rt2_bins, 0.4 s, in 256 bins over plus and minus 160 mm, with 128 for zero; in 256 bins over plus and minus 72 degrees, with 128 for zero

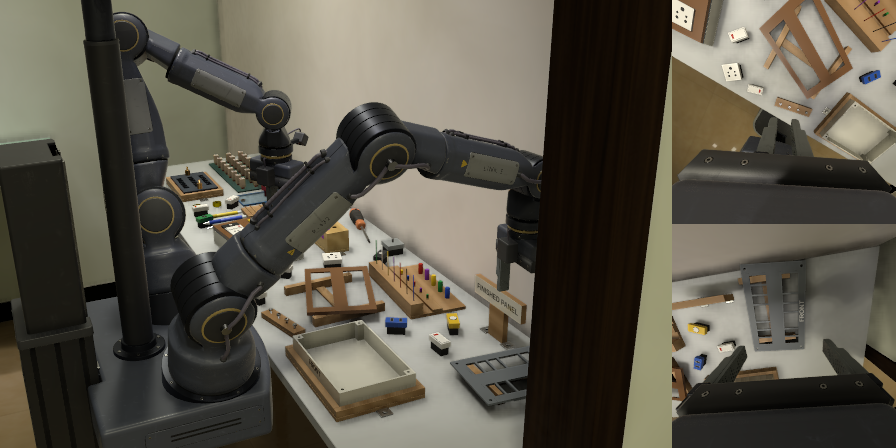R 585 -257 946, 0 0 -100, -6 -100 0, 110. L 313 209 988, 0 0 -100, 47 -88 0, 19. Base. Camera -200 -1285 1576, 37 86 -36, 92 -40 -2

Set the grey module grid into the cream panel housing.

0 146 119 56 128 129 126 0 108 122 47 128 127 151 212 128 128 128
